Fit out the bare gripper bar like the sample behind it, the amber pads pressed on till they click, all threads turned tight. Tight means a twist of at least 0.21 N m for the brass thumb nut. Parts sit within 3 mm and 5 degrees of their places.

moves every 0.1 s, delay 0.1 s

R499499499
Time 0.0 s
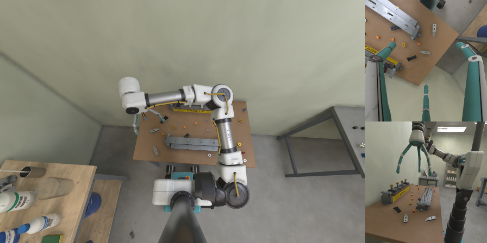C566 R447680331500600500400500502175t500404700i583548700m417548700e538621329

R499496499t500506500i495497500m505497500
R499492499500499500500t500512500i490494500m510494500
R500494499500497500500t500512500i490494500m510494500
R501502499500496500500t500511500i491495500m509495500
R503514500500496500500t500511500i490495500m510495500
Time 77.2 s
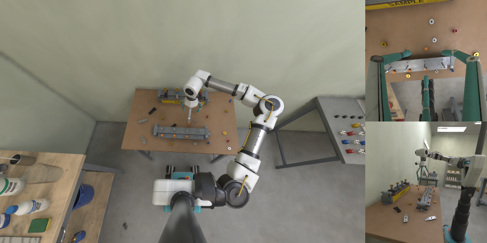C566 R512709356500600500576500435091t500449699i545526699m455526699e593629321

R499531499501520500500t500512500i490494500m510494500
R499532499501520500500t500512500i490494500m510494500
R499532499500520500500t500512500i490494500m510494500
R499532499500521500500t500512500i490494500m510494500
R499532499500521500500t500505500i491495500m509495500e499512503
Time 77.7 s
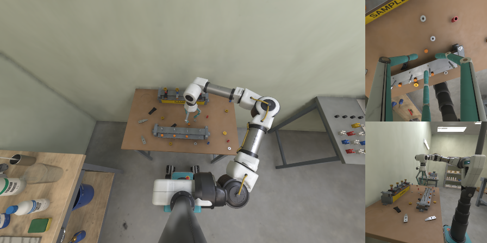C566 R512723356500600500554500416053t500469699i529517699m471517699e593635322

R499532499501520500500t500504500i496498500m504498500
R499532499500520500500i499499500m501499500
R499532499500520500500t500507498i494496498m506496498
R499532499500520500500t500501500i500499500m500499500
R499531499501519500500t500498501i500500501m500500501
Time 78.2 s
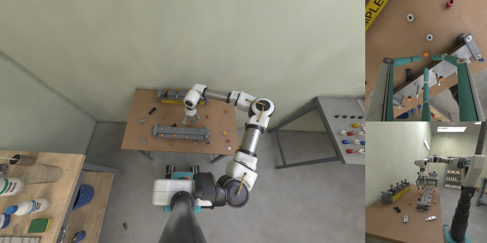C566 R512737356500600500526500404033t500478698i520512698m480512698e592640324

R499529499501518500500t500497501
R499525499500515500500
R499520499500512500500
R499514499500508500500
hold
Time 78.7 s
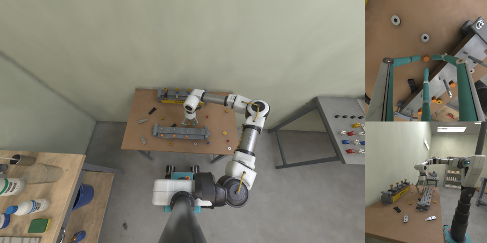C566 R512748356500600500504500400038t500475699i522513700m478513700e590646325

hold
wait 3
R500499499
hold
hold
hold
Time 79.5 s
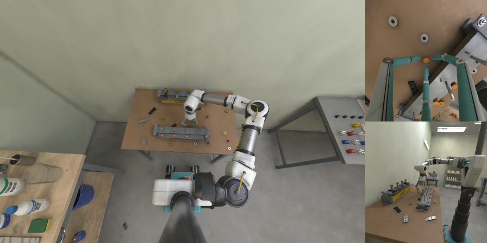C566 R512749356500600500501500400038t500475699i522513700m478513700e590647325

R499507499t500501500i499499500m502499500
R499514498t500504500i495497500m505497500
R499515498
R499509499t500504500i495497500m505497500
R499503500t500504500i495497500m505497500
Rt500504500i495497500m505497500
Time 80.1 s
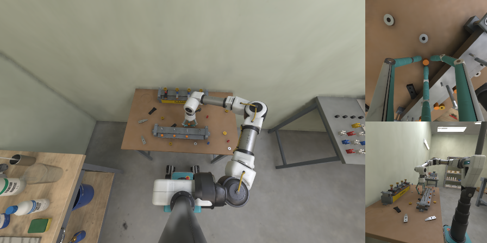C566 R512754356500600500501500400027t500479699i517510700m483510700e590650326

Rt500504500i495497500m505497500
Rt500504500i495497500m505497500
Rt500504501i495497500m505497500
R499498499t500501500i497499499m503499499
R499491499t500506498i491495496m509495496
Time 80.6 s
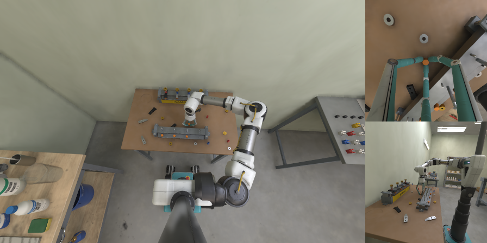C566 R512754356500600500501500400015t500484700i512506700m489506700e590650326

R499482499500499500500t500511495i485492493m515491493e503489498
R499469499500495500500t500514495i482490492m518490492
R500460497500490499500t500513495
R504454490500483499500
R510451482500477500500
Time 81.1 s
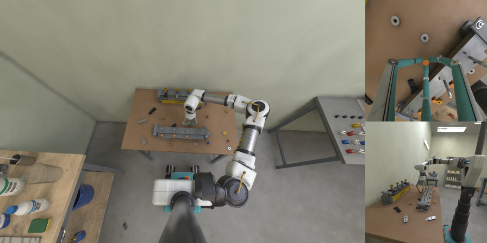C566 R512746356500600500506500400012t500486699i510506699m490506699e591645325

R516454471500473500500t500511496m518489492
R522459462500471500500
R525466456499471499500
R527470453499471500500e536488471
R528480451499471499500e537492470
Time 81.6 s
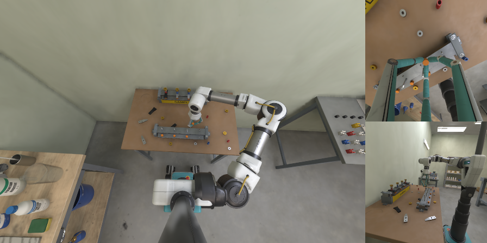C566 R520728345500600501543501409012t500486698i510505699m490506699e602636317

R528492451499471500500e536498469
R522513461499473499500
R514530474499475500500
R506537487499480500500
R501534494500485500500
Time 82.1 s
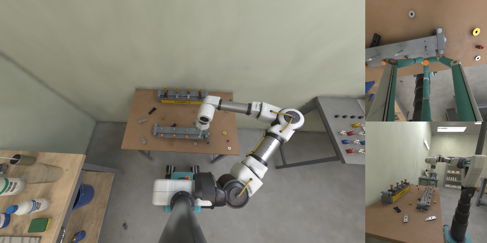C566 R530727328500600500575500434012t500486698i510505699m490506699e614636308

R499522497500491499500
hold
hold
hold
hold
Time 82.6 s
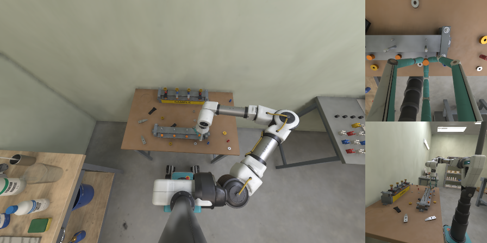C566 R530737326501600500584499445012t500486698i510505699m490506699e613641309

R499502499502500495500
R499505498504500491500i482491492m517489492
R498508498
R498509498502500495500
R499513498
R500515498
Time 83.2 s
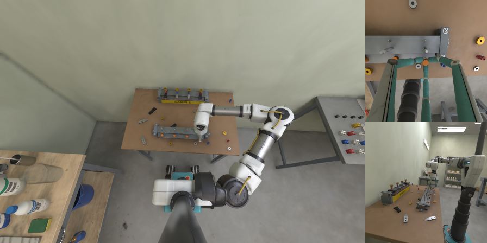C566 R531739326508600503583495445012t500486698i510506699m490505699e609640313

R499514499
R499510499e499504501
R499508499
R499507499
R499506499
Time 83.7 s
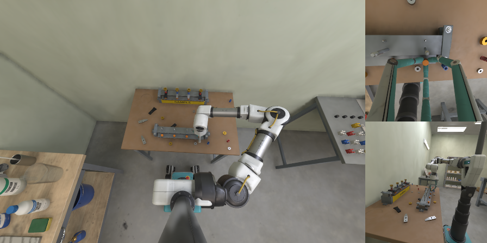C566 R531745326509600503583494445012t500486698i510506699m489505699e607643315

R499504499
R499501499
Ri485490493m517491493
hold
hold
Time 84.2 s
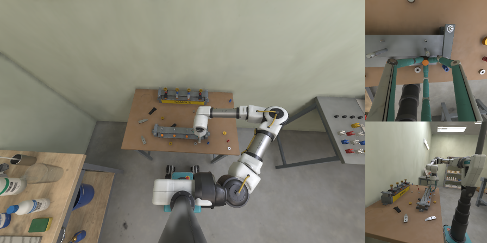C566 R531747326509600503583494445012t500485698i509506699m490505699e607644315

Rt500506498i492495497m509495497
Rt500499500i499500500m500499500
Ri500501500m499500500
Rt500499500i501501500m498501500
Rt500498500
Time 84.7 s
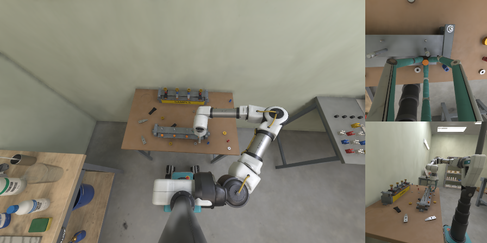C566 R531747326509600503583494445015t500484699i511507700m489506700e607644315

Rt500497500i502501500m498501500
Rt500497500i503502500m497502500
Rt500499500
Rt500501500i504502500m496502500
Rt500501500m497502500
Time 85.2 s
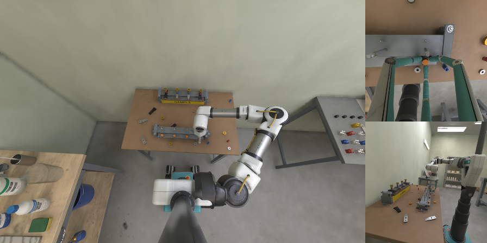C566 R531747326509600503583494445023t500480699i514509700m485508699e607644315

Rt500499501
R499498499i501500500
R499497499i501500500
R499496499
R499492500499500502500
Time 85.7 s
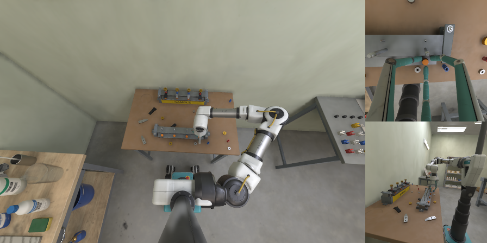C566 R531747326509600503583494445027t500480700i517510700m482510700e607644315

R500484500498500507500
R500482500497500509500
R501487500498500507500
hold
hold
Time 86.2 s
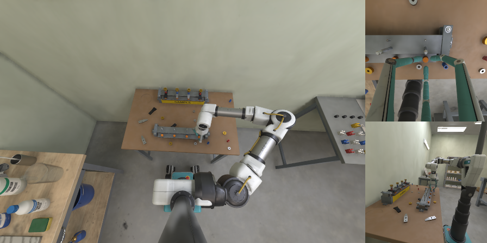C566 R531742326501600501584499445028t500480700i518510700m482510700e613644310

hold
hold
Rt500503500i497498500m503499500
Rt500505500i495497500m505498500
Rt500506500
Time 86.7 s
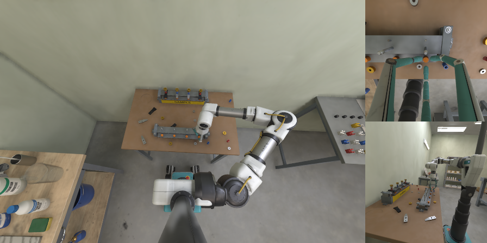C566 R531742326500600500584500445024t500482700i516509700m484509700e613644310

Rt500505500i495497500m504497500
Rt500505500i495497500m504497500
Rt500505500i495497500m504497500
Rt500505500i495497500m505498500
Rt500505500i495497500m505498500
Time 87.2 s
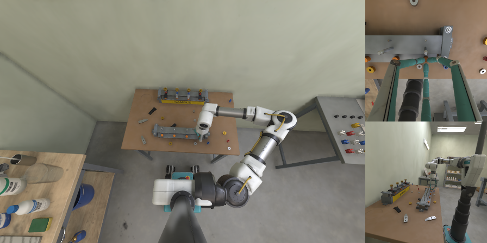C566 R531742326500600500584500445007t500491700i508505700m491505700e613644310

Rt500505500i495497500m505498500
Rt500505500m504497500
Rt500504498i495497498m504497498
R499501498t500506498i492495497m507496497
R499504498t500506498m507496497
R499506498i492495497
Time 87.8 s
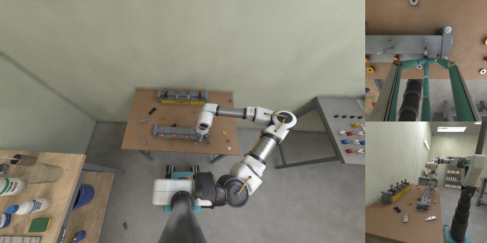C566 R531742326500600500584500445000t500495700i505503700m495503700e614644310

R499507499t500506498
R499508499
R499511499t500508497i491494496m509494496
R499515499t500511496i486491494m514491494
R499518499t500512495i484490493m515490493
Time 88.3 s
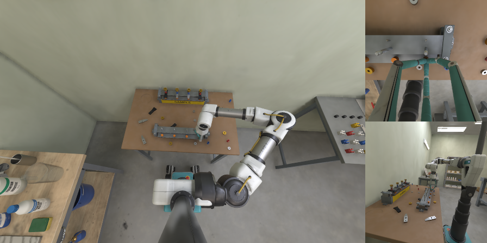C566 R531744327500600501584500445000t500496699i504504699m495504699e613645311

R500518499499500500500m515490494
hold
hold
hold
R500509498499498500500
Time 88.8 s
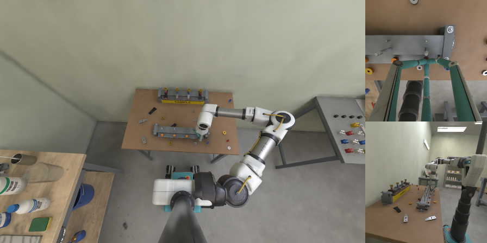C565 R531744328500600501584501445000t500497698i504504698m496504698e614646312

R500502498499497500500e502498498
R500495498
R500489498500498499500
R499488498t500512496
hold
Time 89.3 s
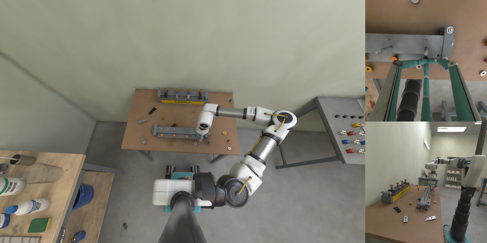C566 R531742326500600500585500448000t500496699i504503699m496503700e613643309

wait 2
Ri484490493
hold
R499493499t500509496i487492494m512493494
R499482499t500496499i500500498m499500498
R498469500t500482500i514508500m486507500
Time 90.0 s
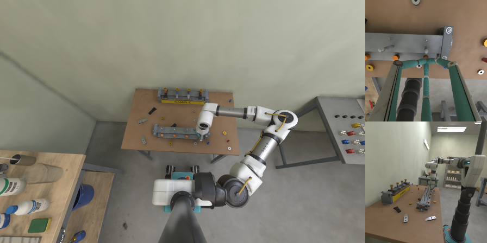C566 R531740326500600500585500448000t500496699i504503700m495503700e613642309

R498457500t500478500i519511500m481510500
R488458506498505503500t500484501m484509501
R471468516495514507500m493504500e492492506
R456482525492522510500i502501500e481500517
R447491531490526511500e475506523
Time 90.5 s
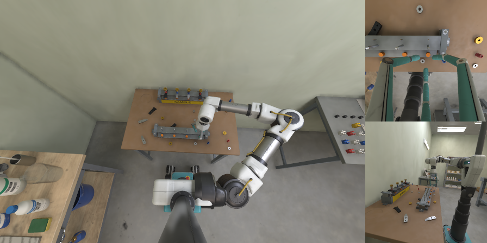C566 R527726328497600498582501443040t500473700i523513699m477513699e613637309

R444498533488527511500e473514525
R444504533488527511500e474518524
R446511532487527511500
R447518531486527510500
R448523530486525509500
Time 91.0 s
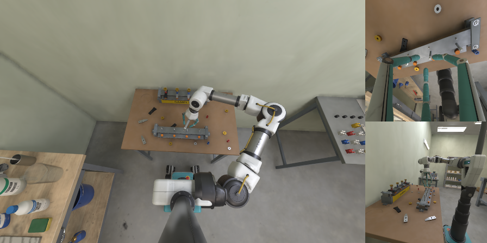C566 R504725341479597486554500416041t500473700i523514699m477513699e601642319

R449527530485524508500
R454531527485522508500
R461535523484519510500
R474535516485513512500
R488533508485507515500
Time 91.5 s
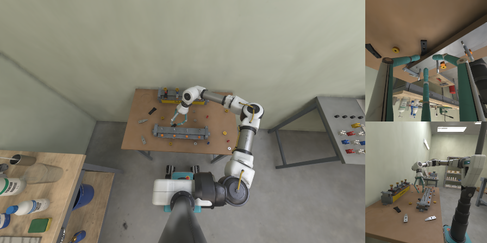C566 R483736352461588474524483405041t500473700i523514699m477513699e587657327

R497527502487503516500
R502522499489501515500
R502514498493500512500
R501508498496500507500
hold
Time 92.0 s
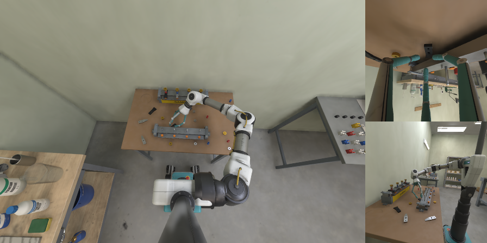C566 R479747353442572461524470408041t500473700i523514699m477513699e587676324

hold
hold
R499502498496499501500
R498505497493498503500
R498508496491498505500
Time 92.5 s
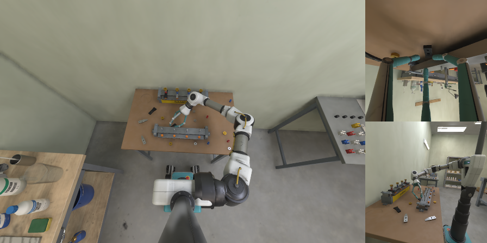C566 R479748353440568459525467409041t500473700i523514699m477513699e587678324

R499508496491499508500
R501509497494500509500
R502510498497500509500
R501507499499500507500
hold
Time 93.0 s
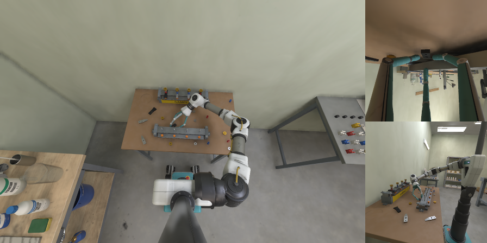C566 R479751352434557452531462413041t500473700i523514699m477513699e585687322

R496499502504500501500
R493497505509501499500
R490496508511501498500
R489496510511502498500
R488497512508501499500i499499500
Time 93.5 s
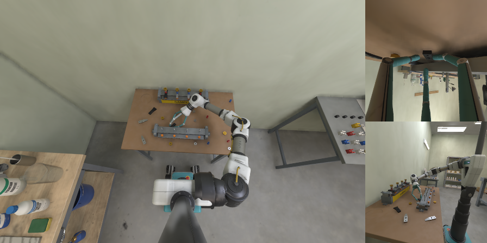C566 R477751354433560457530470410041t500473700i524514699m477513699e585687322

R488499512505501499500
R491499510
hold
hold
Ri499499500
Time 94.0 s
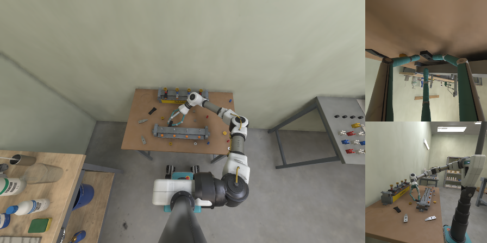C566 R473751359433563461529475408041t500473700i523514700m477513699e583685323

hold
Ri500499500
R498499495i501500500
R497499487499501500500e507498498
R497500482497502500500i500501500
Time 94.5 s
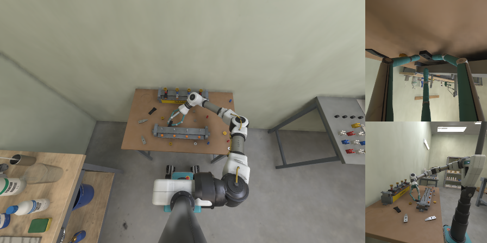C566 R473751358433563462529475408040t500473700i523513700m477513699e583685323

R497500482493504499500
R498501486492505499500
hold
R497500496498502499500
R493498499502502498500t500501500
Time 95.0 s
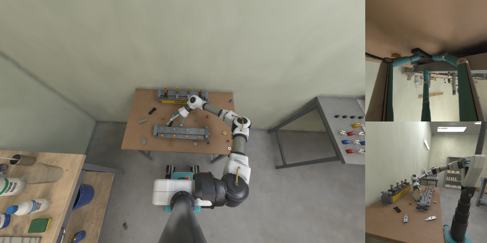C566 R473752353431561460524467409041t500473700i523514700m477513699e586686322

R488498502504502497500
R486497504505503497500
R489498504504502498500i500499500
R493498502
hold
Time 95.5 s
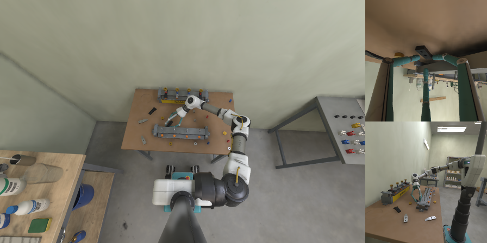C566 R469752354432565465520471406040t500474700i523514700m477513699e585684323

R498499499501500500500
hold
hold
R498497500501501496500
R497495502503501492500
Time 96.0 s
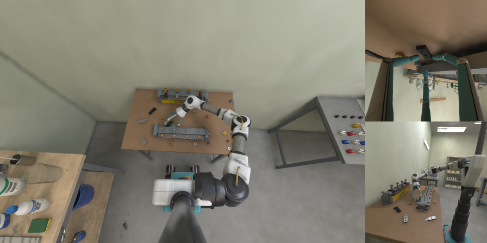C566 R468752355432565466520472406040t500474700i523513700m477513699e584684323

R496492502504502489500
R496492502504502488500
R496489503505502487500
R496488503505501486500
R496486502506500487500
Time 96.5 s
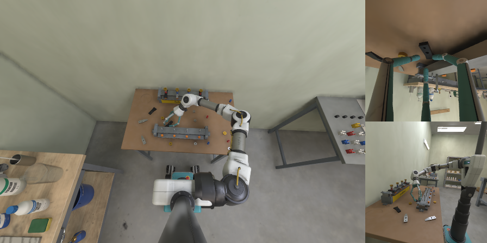C566 R468749356443577472513474404040t500474700i523513700m477513699e582675327

R496487500505500488500
R497490500504500492500
hold
hold
R500499499
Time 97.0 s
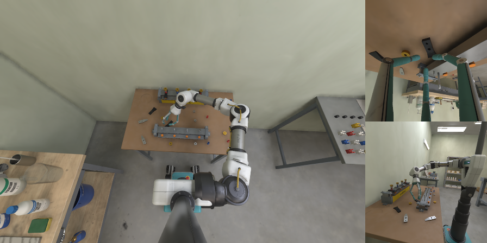C566 R468746357453585476510478403040t500474700i523513700m477513699e577664331

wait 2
R498497498502501494500t500494500i504503500m496503500
R498495498504503488500i505503500m495503500
R496492498506506481500m496503500
R495492498509508476500
R495492498511510472500
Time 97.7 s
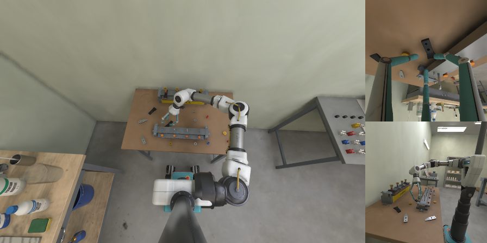C566 R468745357462590480505481402051t500468700i528516700m472516699e572657332

R495493498512510472500
R497498498511509476500
R498506499509507481500
R499515500
R500519500503502494500
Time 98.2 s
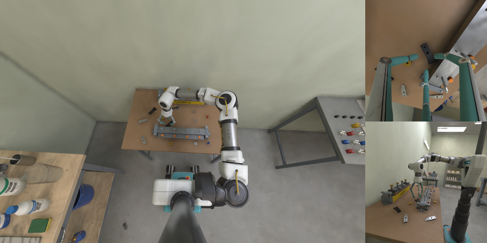C566 R469745358495600498488497401052t500468700i528516700m472516699e552640334

R500515499
hold
hold
hold
R499500499
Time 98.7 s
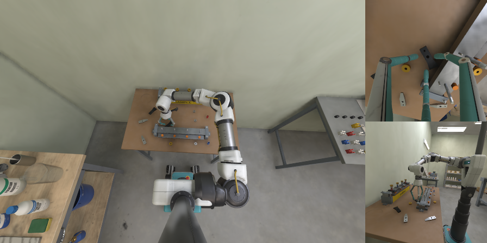C566 R470750358500600500486500401052t500468700i528516700m472516699e548641334

hold
hold
R499506500500502500500
R499512501500503500500
R500512500
R499508500
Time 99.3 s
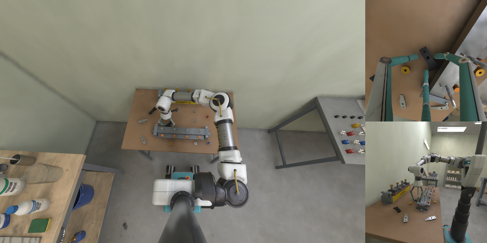C566 R470753359500600500484500401052t500468700i528516700m472516699e547642335

hold
hold
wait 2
Rt500503500i497499500m502499500
Rt500506500i495498500m504498500
hold
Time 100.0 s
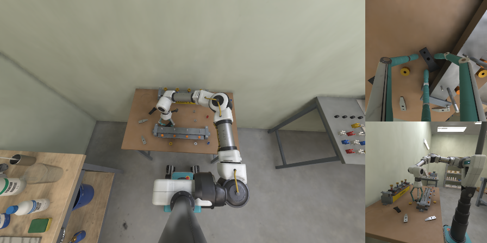C566 R470755359500600500483500401049t500470700i527516700m473516699e547644335

Rt500506500i496497500m504498500
Rt500506500i496497500m504498500
Rt500506500i496497500m504498500
Rt500506500i499500500m504497500
Rt500505500i501501500m504497500
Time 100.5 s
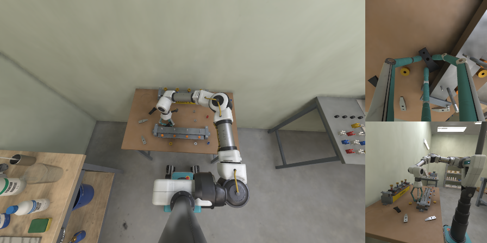C566 R470755359500600500483500401034t500480700i522512700m479512699e547644335

Rt500505500m504498500
Rt500506500m504498500
Rt500506500m504498500
Rt500506500m504498500
Rt500500499m504498500
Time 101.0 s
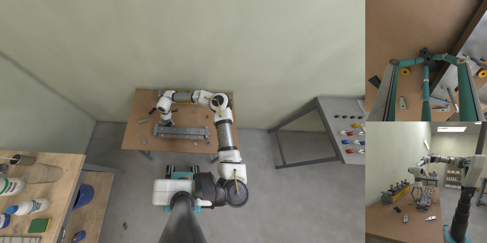C566 R470754359500600500483500401025t500488700i523514700m485509699e547643335

Rm504498501
Rt500498500m504498500
Rm504497500
Rm505497500
Rm505497500
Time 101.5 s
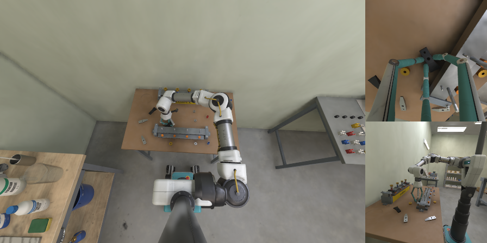C566 R470754359500600500483500401022t500487700i524514700m490505700e547644335

Rt500502499i498499499m502499499
Rt500508497i490494497m509496496
Rt500514495i482490494m516492492
Rt500515495i478487493m520490491
R499499500t500511496i477486493m517493493
R499498504t500511496i477486492
